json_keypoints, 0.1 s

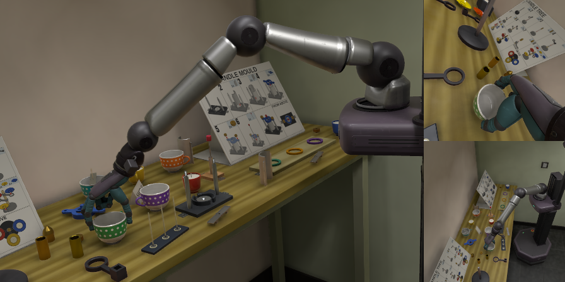R 696 356 53, 0 0 -100, 90 43 0, 76, tips 15 -1 124, 24 91 125, 6 90 125, -10 40 67, -21 39 60. Base. Camera -2 1327 590, 36 -89 -29, -93 -35 -10
{"arm": {"points": [696.3, 356.3, 172.9, 652.4, 335.7, 53.0, 739.5, 376.8, 52.7], "thumb": [15.3, -0.9, 124.0], "index": [24.0, 91.2, 125.1], "middle": [6.4, 89.7, 125.4], "ring": [-9.6, 39.8, 66.6], "little": [-21.3, 38.7, 60.0]}, "base": [0.0, 0.0, 0.000]}

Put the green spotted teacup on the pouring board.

{"arm": {"points": [696.4, 356.3, 173.1, 660.3, 339.4, 53.2, 731.7, 373.0, 52.9], "thumb": [15.7, 20.2, 124.5], "index": [22.9, 80.8, 125.7], "middle": [6.4, 81.1, 124.9], "ring": [-9.6, 40.2, 64.2], "little": [-20.3, 38.8, 56.9]}}
